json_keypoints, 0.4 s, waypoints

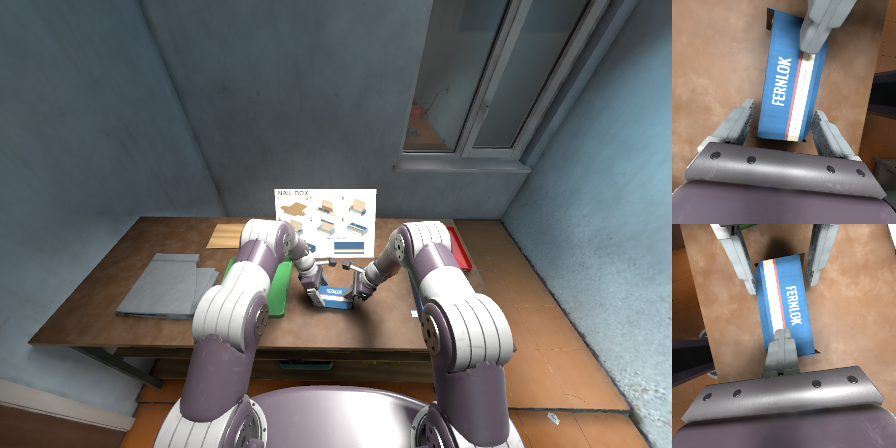R 477 -26 68, 5 50 -87, 100 -8 1, 0. L 495 66 48, -13 -33 -93, -99 9 11, 81. Base. Camera 25 2 850, 72 2 -69, 3 -100 0
{"right": {"points": [471.6, -85.4, 172.3, 467.1, -25.0, 68.2, 487.0, -26.6, 68.3]}, "left": {"points": [510.8, 106.3, 160.2, 444.9, 71.1, 53.6, 544.8, 61.8, 42.7]}, "base": [0.0, 0.0, 0.000]}

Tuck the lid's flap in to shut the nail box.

{"right": {"points": [472.9, -85.4, 182.8, 468.3, -25.0, 78.7, 488.2, -26.6, 78.8]}, "left": {"points": [510.5, 106.8, 160.7, 448.9, 71.3, 53.3, 541.8, 62.6, 43.8]}, "base": [0.1, -0.1, 0.000]}
